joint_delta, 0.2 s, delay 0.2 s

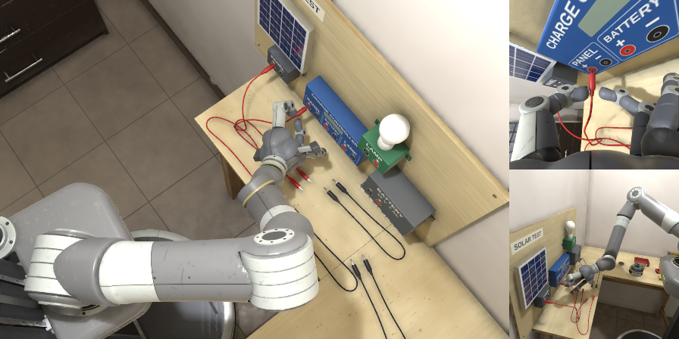R joints 38 62 35 126 -28 -51 133, 636 135 123, 71 57 -42, 7 -65 -76, 15, tips 0 -20 157, 30 119 162, 0 18 160, -30 119 161. Torso joints 844. Base. Camera 272 -275 1388, 15 26 -95, 85 -52 0

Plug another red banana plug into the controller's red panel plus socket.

R499500500499500500500494t500505501i500506495m500496500r500505496 B500500500
